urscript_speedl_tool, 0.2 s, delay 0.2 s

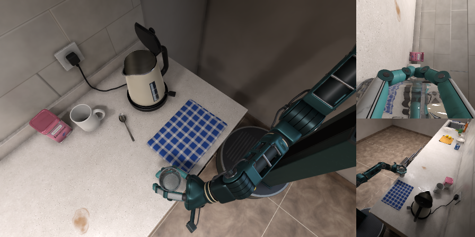R -62 615 65, -98 14 17, -3 -86 51, 11, tips 0 -8 152, 3 1 150, -26 15 148. Camera 723, 0 90 43, 100 0 0

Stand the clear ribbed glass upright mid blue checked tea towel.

speedl(in_tool([-0.099, 0.144, 0.143, -0.08, -0.21, 0.03]), a=5)
rq_move(234)
set_thumb([0.000, 0.000, 0.000])
set_index([0.000, 0.000, 0.000])
set_middle([0.000, 0.000, 0.000])
